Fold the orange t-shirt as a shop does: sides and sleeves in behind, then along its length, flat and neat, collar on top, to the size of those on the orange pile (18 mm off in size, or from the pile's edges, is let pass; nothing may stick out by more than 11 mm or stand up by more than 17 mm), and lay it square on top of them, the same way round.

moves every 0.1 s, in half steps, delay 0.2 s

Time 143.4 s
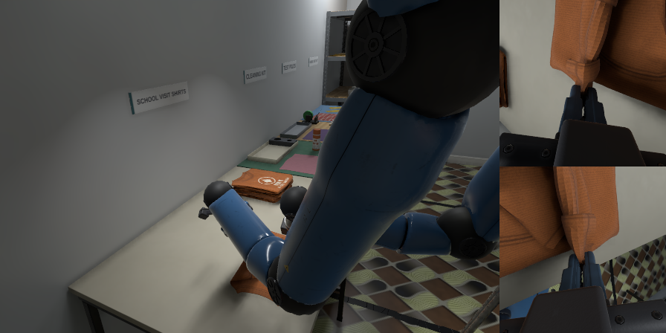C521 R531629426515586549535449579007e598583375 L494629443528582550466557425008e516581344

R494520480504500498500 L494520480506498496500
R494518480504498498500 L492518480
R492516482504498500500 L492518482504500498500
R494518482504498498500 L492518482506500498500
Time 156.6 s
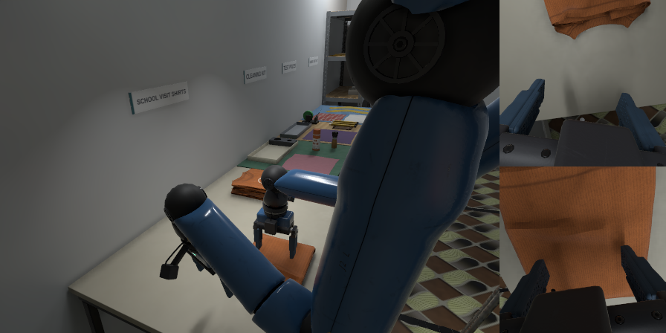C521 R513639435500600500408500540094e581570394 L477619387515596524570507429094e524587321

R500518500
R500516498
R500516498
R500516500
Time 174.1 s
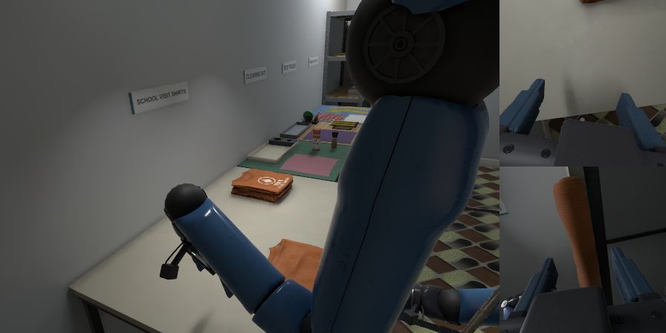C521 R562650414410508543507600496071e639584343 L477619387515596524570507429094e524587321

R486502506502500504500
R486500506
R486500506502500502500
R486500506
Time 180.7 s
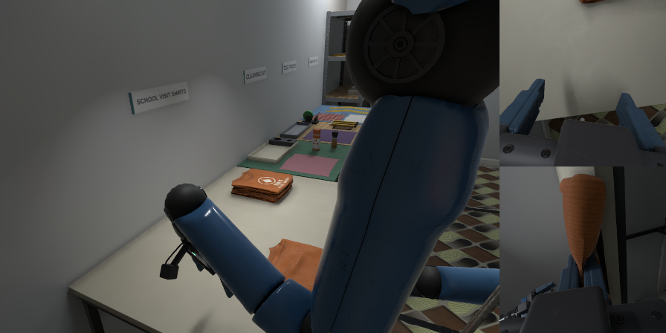C521 R551643419412522541520598490009e644584345 L477619387515596524570507429094e524587321

R494474502492500482500
R494474502492500484500
R494476504492500484500
R492472504490500482500
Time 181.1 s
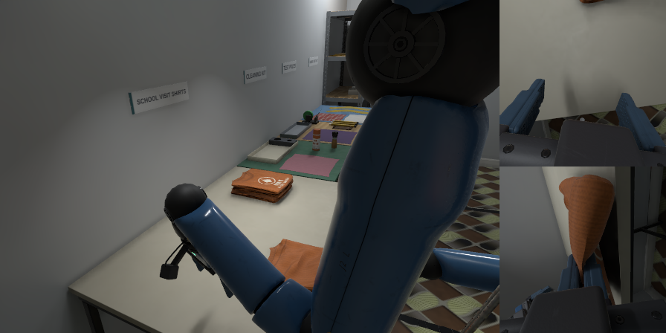C521 R549637420415535540532594485009e648583343 L477619387515596524570507429094e524587321

R488468506490500480500
R486466508488500478500
R484462510488500476500
R482458512488500474500
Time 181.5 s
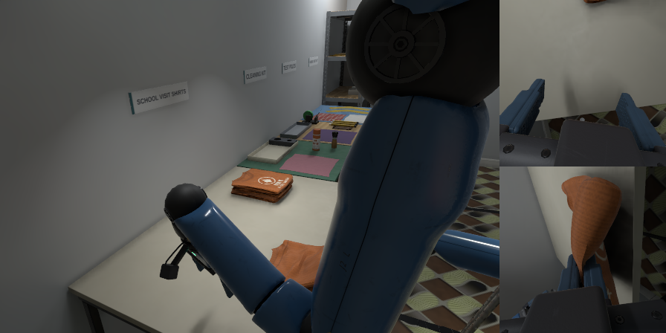C521 R547630421421549537544587479009e649583344 L477618387515596524570507429094e524587321

R478456512488502474500
R474454514488502474500
R470452516488500476500
R470450516488500476500
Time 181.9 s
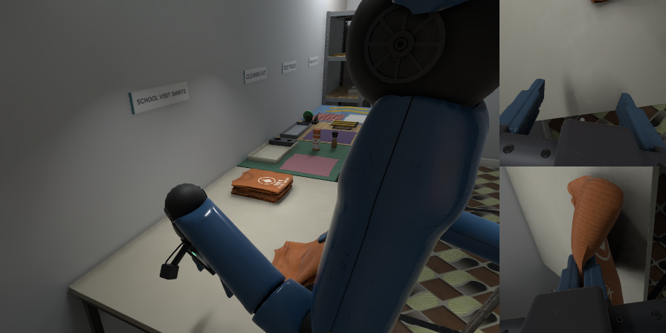C521 R543621423432566532560575471009e644585351 L477619387515596524570507429094e524587321

R468450516488500476500
R464450516488500478500
R464450516488498478500
R464452516490498478500
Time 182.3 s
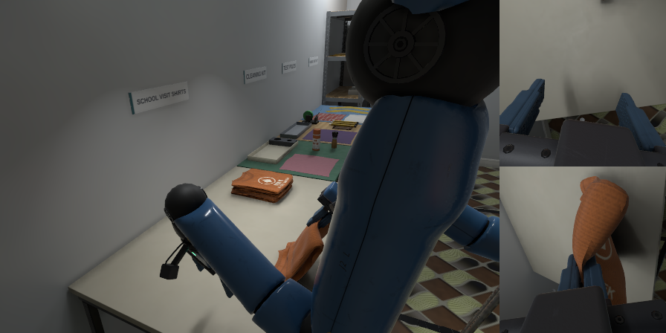C521 R536610427445580526572561465009e630588364 L477619387514596524570507429094e524587321

R462454518490500480500
R460456520490500480500
R458458520490500480500
R456462522492500482500
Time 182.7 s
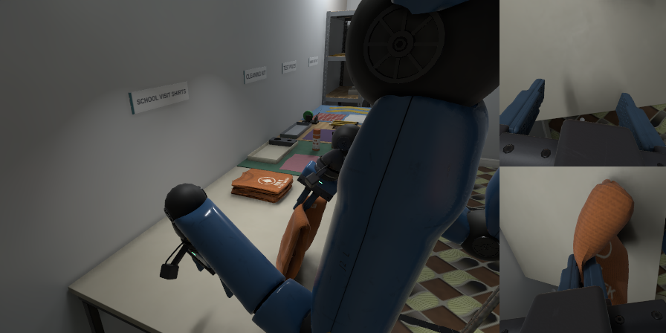C521 R526599432460590518581544461009e606584380 L477619387514596524570507429094e524587321

R452466522492500482500
R450468522490500482500
R450472524490500482500
R450478526492500482500
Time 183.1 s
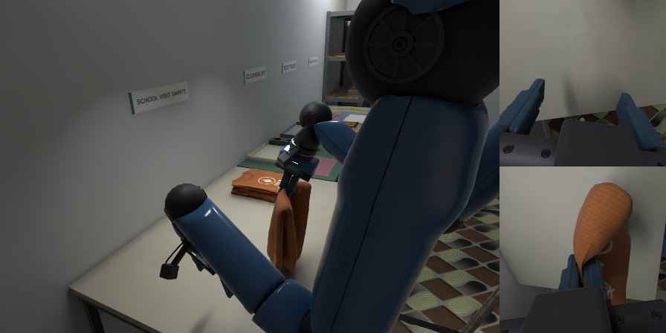C521 R517592436472595513586531459009e593578389 L477619387514596524570507429094e524587321

R452484524492500482500
R456490520492500484500
R462494518494500486500
R468496516494500488500
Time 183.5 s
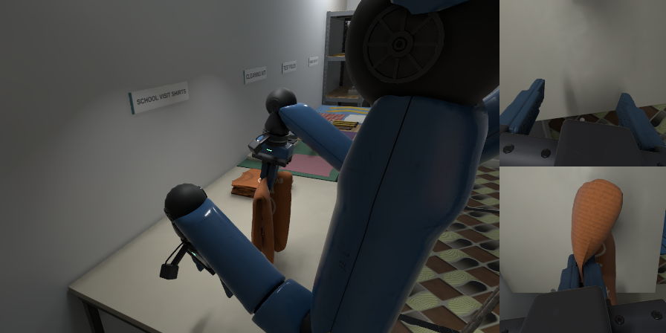C521 R505588442487599506589514457009e574563399 L477619387514596524570507429094e525587321

R472498514494500490500
R476498512496500492500
R478500510498498492500
R482500508498500494500
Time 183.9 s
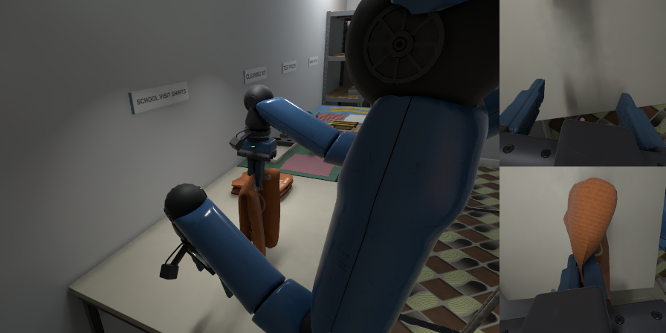C521 R498588445496600501590505457009e566552404 L477619387515596524570507429094e525587321

R488500506498500496500
R492500504498500496500
R496498502
R496498500
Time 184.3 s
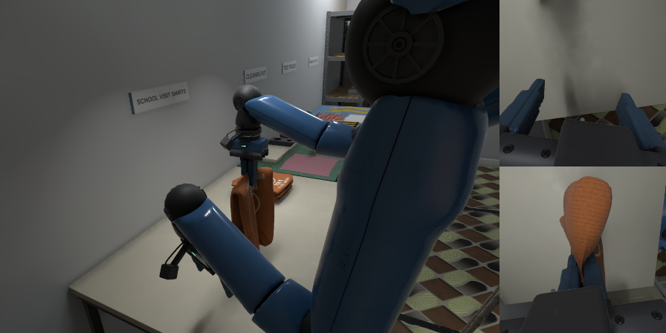C521 R495588446499600500590501457009e563547405 L477619387515596524570507429094e524587321

hold
hold
hold
hold
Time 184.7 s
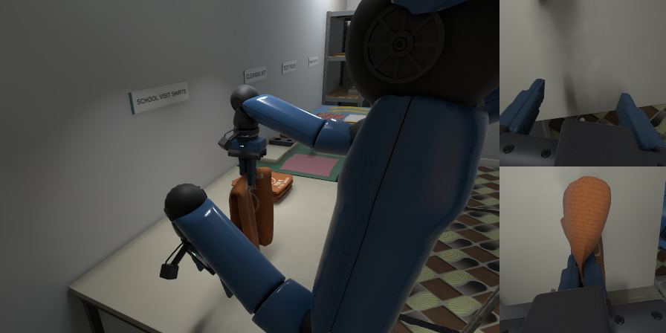C521 R495588446500600500590500457009e561545406 L477619387515596524570507429094e524587321

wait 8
R502498500500498500500
hold
R500498500500494500500
R500498500500490500500
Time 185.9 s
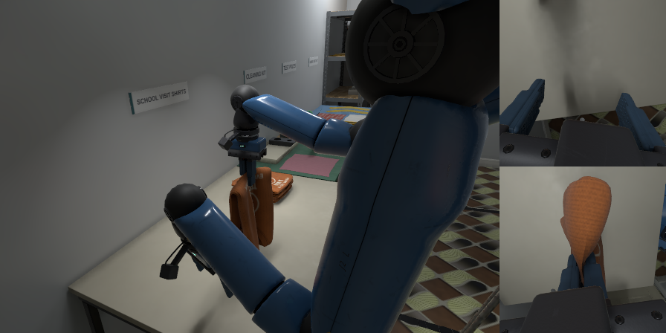C521 R495588446500600500591500457009e562546406 L477619387515596524570507429094e524587321

R500498500500488500500
R500500500500486498500
R500500500500482498500
R500498500500480500500
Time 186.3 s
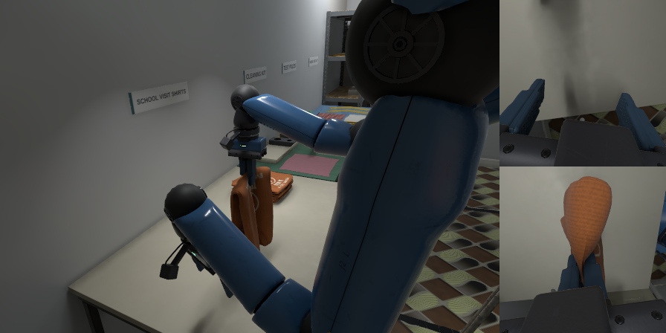C521 R495588447500600500593500463009e562546406 L477619387515596524570507429094e524587321

R500496500500476500500
R500498500498474500500
R500498498498470500500
R500498500500468500500
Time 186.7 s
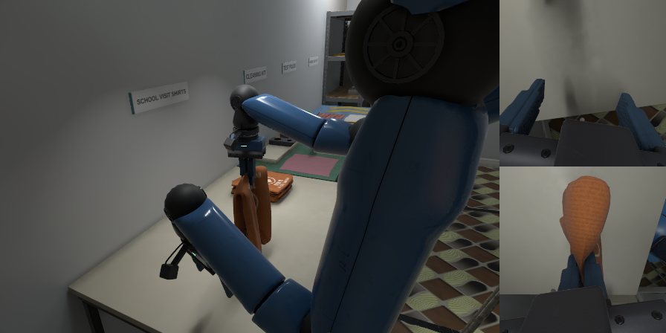C521 R495588447501600500598499478009e561545406 L477619387515596524570507429094e524587321

R500498500500466500500
R500498500500464502500
R500496500500462502500
R502498500500462500500
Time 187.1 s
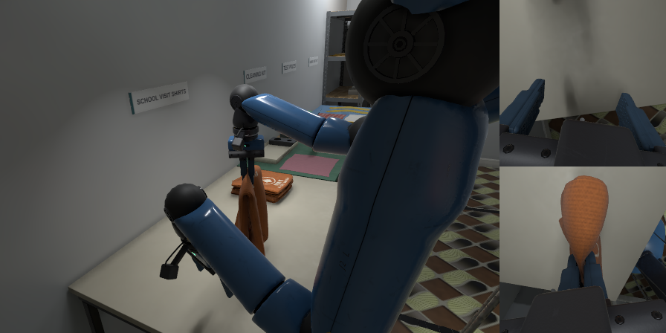C521 R494588447501600499600499505009e561545406 L477619387515596524570507429094e524587321

R500498500500464500500
R500498500500464500500
R500496500500464500500
R500498500500464500500
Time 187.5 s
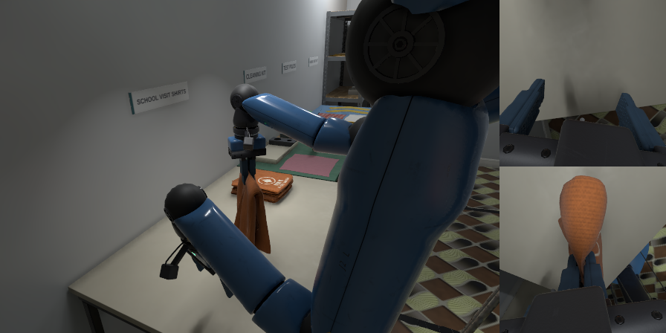C521 R494587447500600499594500533009e561545406 L477619387515596524570507429094e524587321

R500498500500464500500
R500498500500464500500
R500498498500464500500
R500498498500464500500
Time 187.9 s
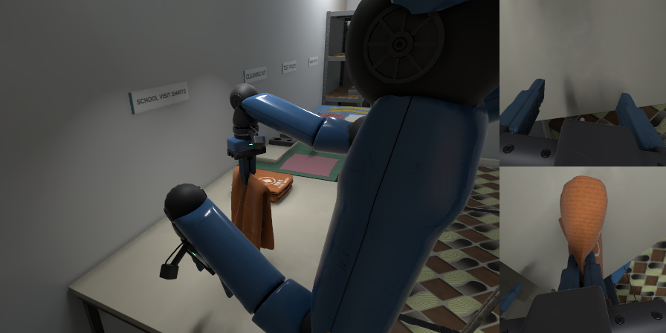C521 R494587447500600499582500558009e561544406 L477619387515596524570507429094e524587321

R500498500500462500500
R500496500500462500500
R500496500500464500500
R500498500500464500500
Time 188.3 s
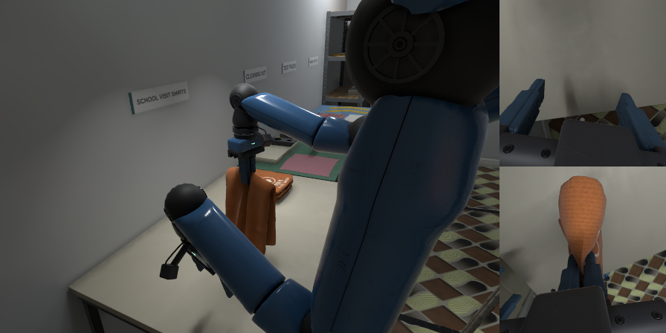C521 R494587447501600499562500578009e561544406 L477619387515596524570507429094e524587321

R500498500500464500500
R500498500500464502500
R500498500500464502500
R500498500500464500500
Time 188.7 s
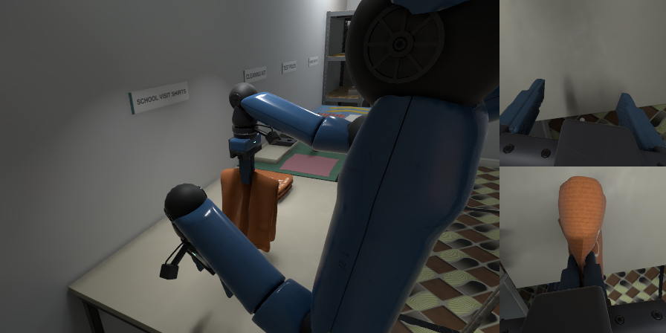C521 R494587447501600499542500591009e561544406 L477619387515596524570507429094e524587321

R500498500500464500500
R500498500500464500500
R500498500500464500500
R500496500500464500500
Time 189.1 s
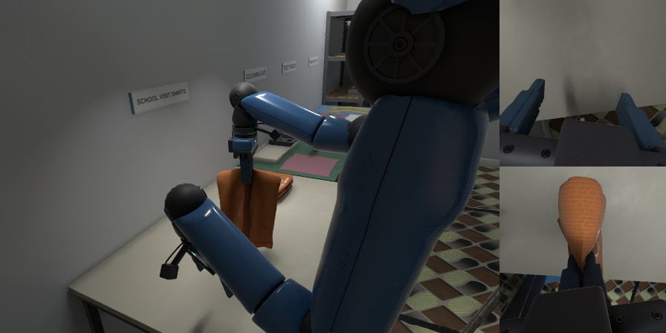C521 R494586447500600499515501599009e561544406 L477619387515596524570507429094e524587321

R500498498500464500500
R500498500500466500500
R500498500500468500500
R500498500500472500500
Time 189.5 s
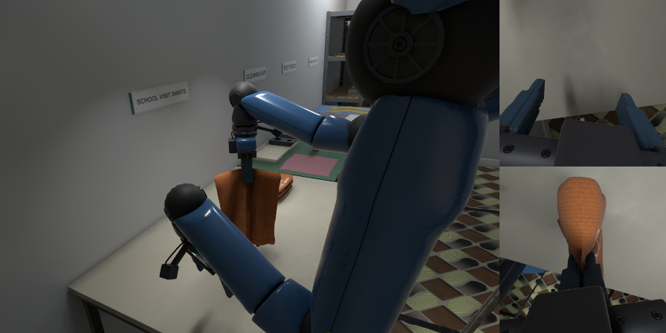C521 R494586447500600499488501599009e560544407 L477619387515596524570507429094e524587321

R500498500500476500500
R500498500500478502500
R502498500500480502500
R502500498500484500500
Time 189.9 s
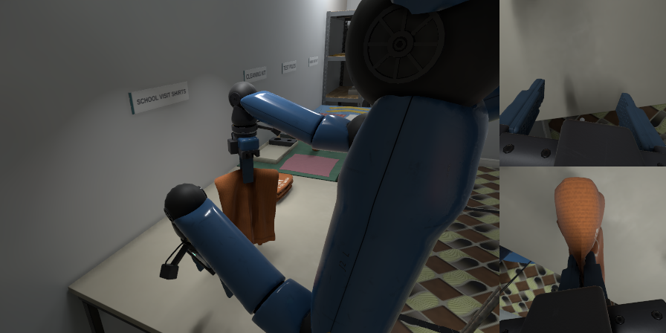C521 R494586447501600499465501594009e560543407 L477619387515596524570507429094e524587321

R500498500500488500500
R500498500500490500500
R500498500500494500500
R500500498500496500500
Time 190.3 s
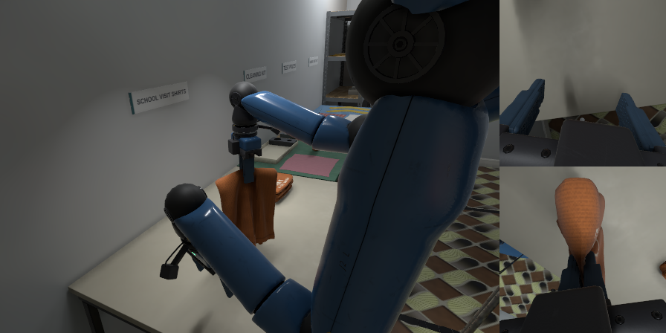C521 R494586447500600499455501589009e561544407 L477619387515596524570507429094e524587321

hold
hold
hold
hold
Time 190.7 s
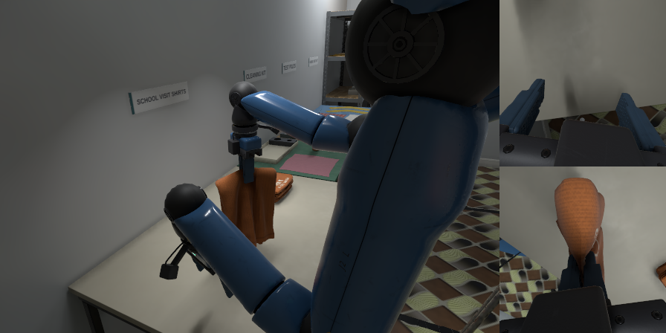C521 R494586447500600499452501588009e561544407 L477619387515596524570507429094e524587321

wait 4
B502497503
B506490508
B510482515
R504500506 B514475520
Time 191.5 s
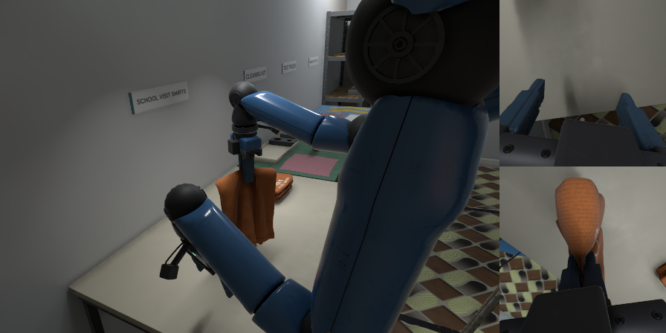C521 R494586447500600499452501588009e561544407 L477619387515596524570507429094e525587321

B518469525
B523463530
B526458534
L500500502 B529453538
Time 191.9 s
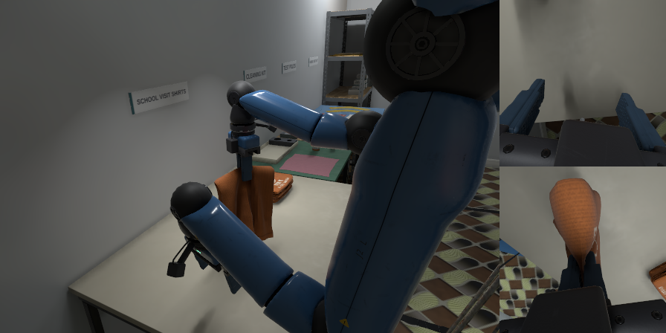C521 R492586452500600499446501584009e562544419 L480618391513596525575507434094e533587331

B531450542
B533447545
B535444547
B536442549
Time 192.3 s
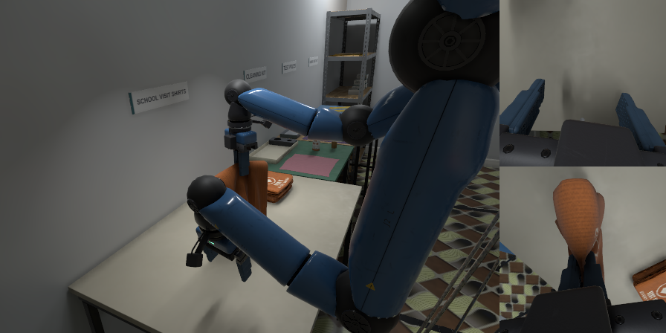C521 R489586461500600499436501577009e562544437 L484618399510596527582507444094e545587346

B537441549
B537441549
B537442549
B536443548
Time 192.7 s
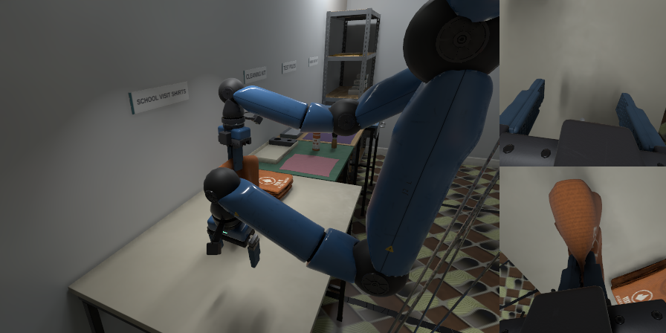C521 R484586470500600499426501568009e560544453 L487618408506596528589507455094e553587361

B534446545
B531449542
B528454539
B526458535
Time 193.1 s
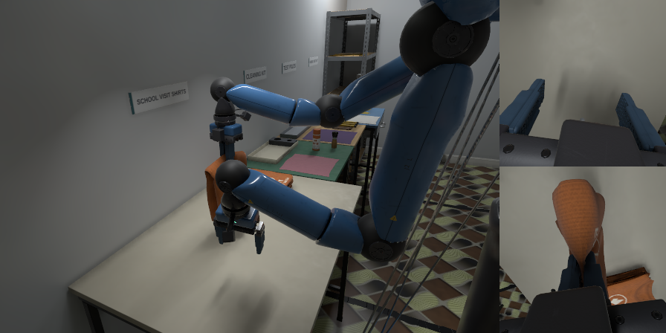C521 R477586480500600499417501556009e555544474 L489618419502596528595507469094e561587382

B523463530
B519468526
B514475521
B510482515
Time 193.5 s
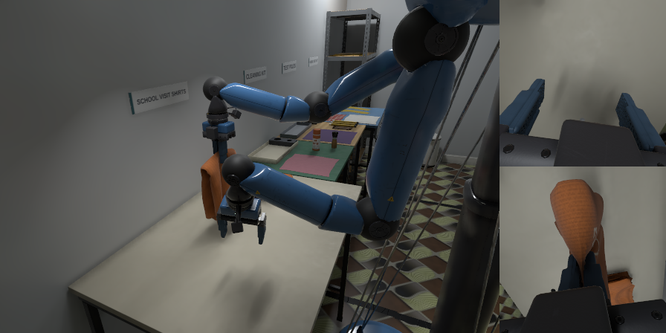C521 R470586487501600499411501546009e547544491 L490618428499596528598507480094e566587401

B506489509
hold
hold
hold
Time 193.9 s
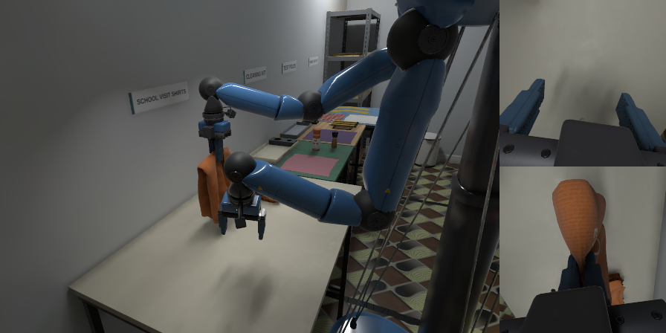C521 R468586489501600499410501543009e546544495 L490618431497596528598507484094e567587405

hold
hold
hold
hold
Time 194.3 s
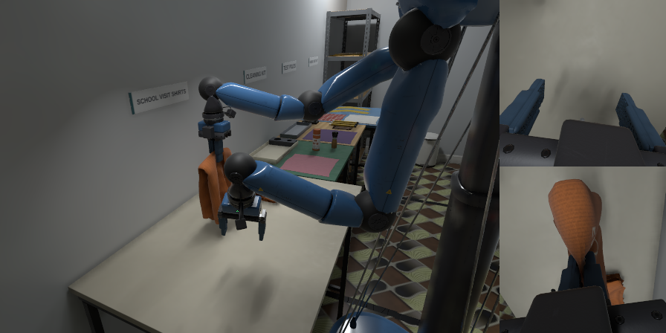C521 R468586488501600499409501542009e546544495 L490619429497596528598507484094e567587405

hold
hold
hold
hold
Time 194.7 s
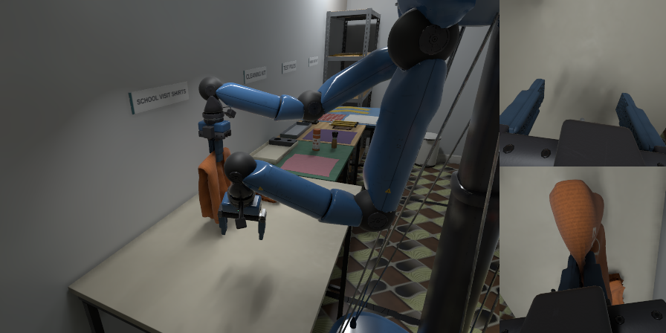C521 R468586489501600499409501542009e546544495 L490618430497596528598507484094e567587405

hold
hold
hold
hold
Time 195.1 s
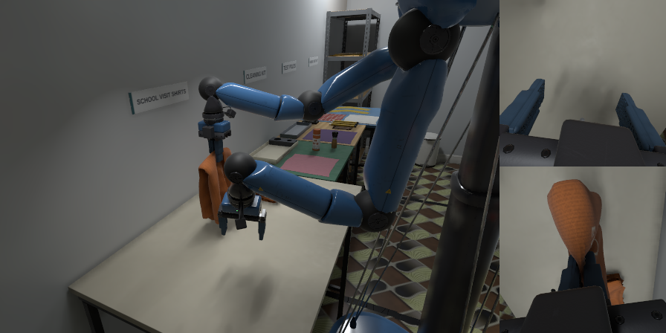C521 R468586489501600499409501542009e546544495 L490619430497596528598507484094e567587405

hold
hold
hold
hold
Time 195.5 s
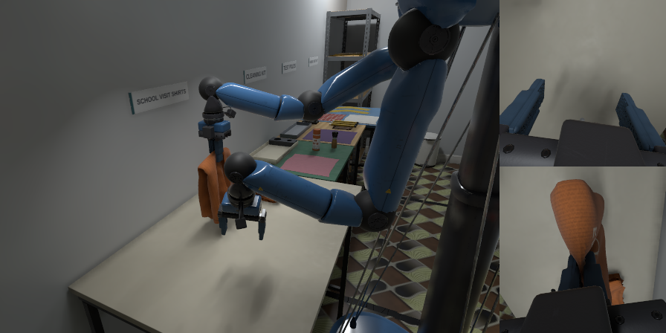C521 R468586489501600499409501542009e546544495 L490619430497596528598507484094e567587405

hold
hold
hold
hold
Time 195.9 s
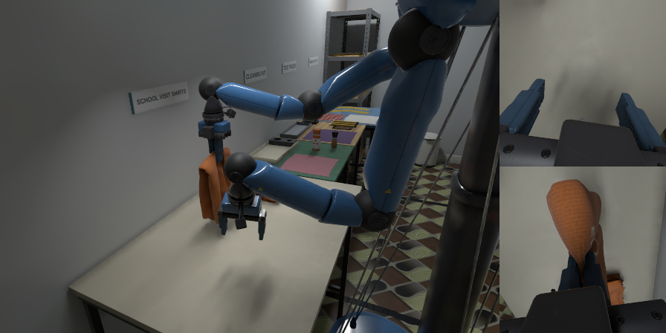C521 R468586489501600499409501542009e546544495 L490619430497596528598507484094e567587405

hold
hold
hold
hold
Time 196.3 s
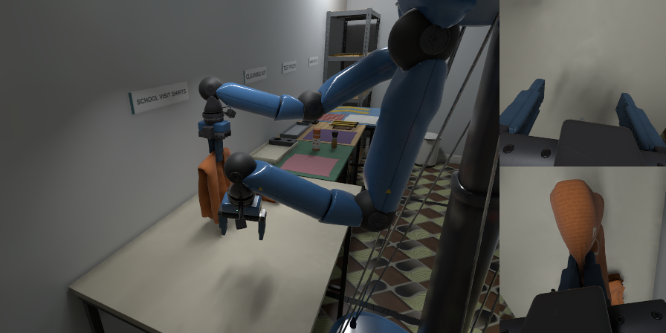C521 R468586489501600499409501542009e546544495 L490619430497596528598507484094e567587405

hold
hold
R500498502
R498496506502500502500
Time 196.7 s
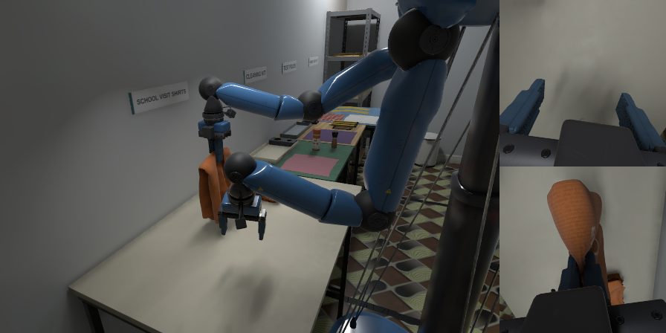C521 R468586489501600499409501542009e546544495 L490619430497596528598507484094e567587405

R496494512502500504500
R496494518502500506500
R494492524504500508500 L500498504
R492492528506500510500 L498496510
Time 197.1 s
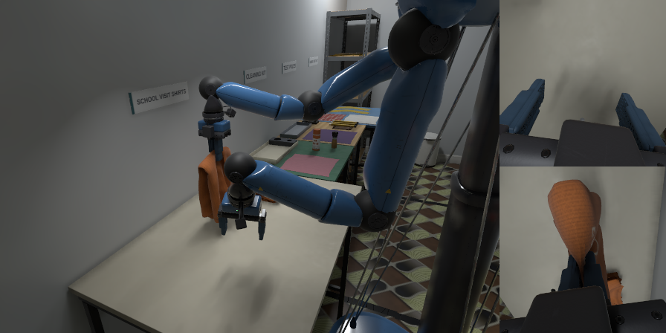C521 R467585490499600500410499543009e546544496 L490619430497596528598507484094e567587405

R490490534506500512500 L494496518500502500500
R490490540506500512500 L490494524500504500500
R490488544506500512500 L488492532498504500500
R490490548506500514500 L486490540498504502500
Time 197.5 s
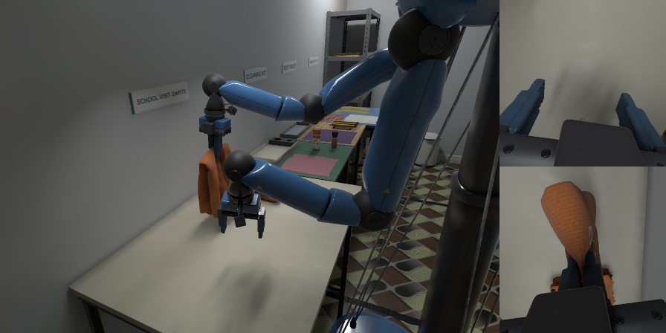C521 R466584496492600504410491543009e547547498 L489618432498596528598507483094e566587405

R492490552508500516500 L484488546500504502500
R492488558508500516500 L482486552500506500500
R494488560508500516500 L480484558498506500500
R494490564508500516500 L478482564498506502500
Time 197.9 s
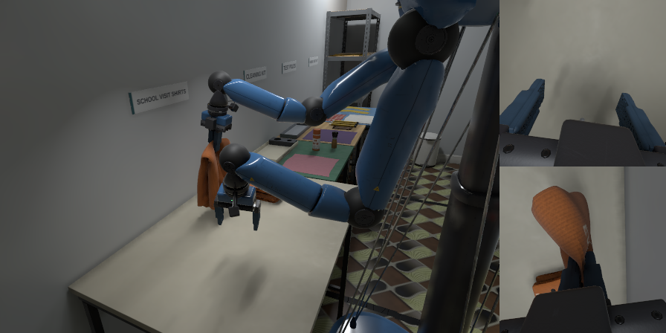C521 R463581508480598509412478542009e550551503 L485616442498596527598508480094e559586409

R496492568508500516500 L478480568500508502500
R498490570508500516500 L478480572500508500500
R502490570508500516500 L478478576498508500500
R504492572508500516500 L480474578498510500500
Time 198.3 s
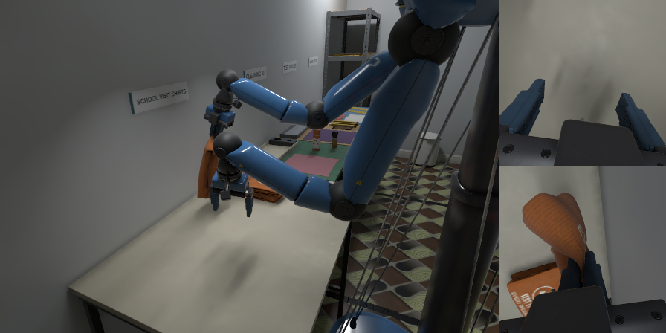C521 R462580521470594514415467541009e553554507 L481612454499596526596508475094e552584413

R506494576508500514500 L482470578498510500500
R506496576508502514500 L484468580498510500500
R508496574506502514500 L488466580496510500500
R512498574506500512500 L492464580496510500500
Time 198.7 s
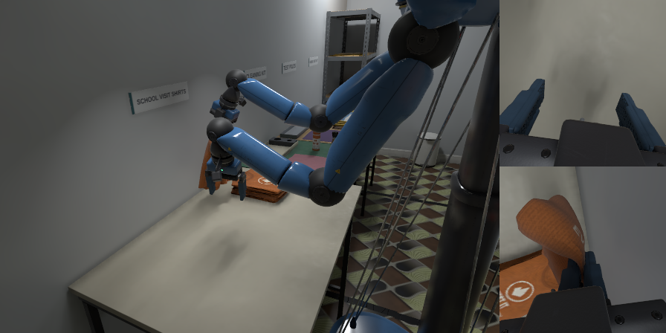C521 R462578537460590519419455538009e558559513 L476607471501597524594507468094e542578423

R512496574506500510500 L496460580496510498500
R514498572504500508500 L498456580496510498500
R514498568504500508500 L500454578496510498500
R514500566504500506500 L504454576496510498500
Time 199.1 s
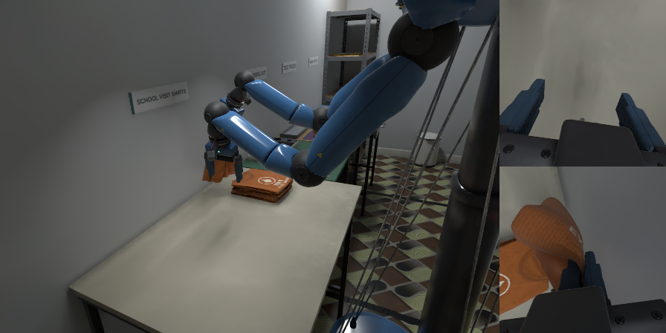C521 R465578555451584523424446537009e563562521 L474598491504598520591504460094e532568438

R514500562502500504500 L508454574494512498500
R514500556 L510454572494512496500
R514500550 L510454568494510496500
R514500544 L510454564494510498500
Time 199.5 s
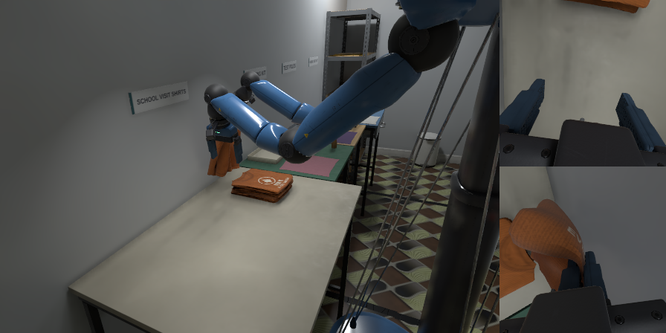C521 R467578568448582525426443535009e565562526 L475590506507598516588501453094e528559448

R512500536 L510456562496510498500
R508500530 L512458558496508498500
R506500520 L512460552496508498500
R504498510 L510464548496508498500
